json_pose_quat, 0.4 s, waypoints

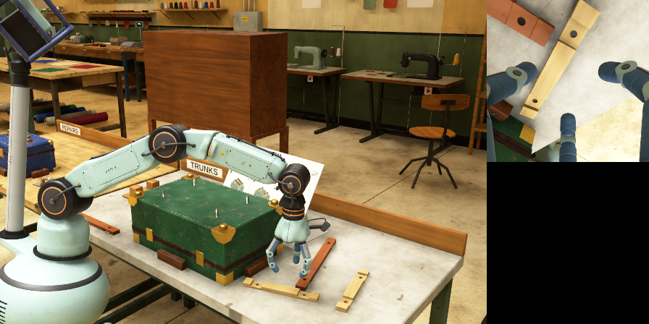R 274 -592 96, -1 1 -100, -95 -31 1, 68, tips 0 -42 147, 36 21 147, -36 21 147. Base. Camera -691 -1265 774, 72 63 -31, 66 -75 -1
{"arm": {"position": [0.274, -0.592, 0.096], "rotation": [0.000, -0.808, 0.589, 0.005], "gripper": 0.068, "thumb": [0.000, -0.042, 0.147], "index": [0.036, 0.021, 0.147], "middle": [-0.036, 0.021, 0.147]}, "base": [0.000, 0.000, 0.000]}

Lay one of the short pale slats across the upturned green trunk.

{"arm": {"position": [0.264, -0.556, 0.022], "rotation": [0.004, -0.806, 0.592, 0.002], "gripper": 0.067}}
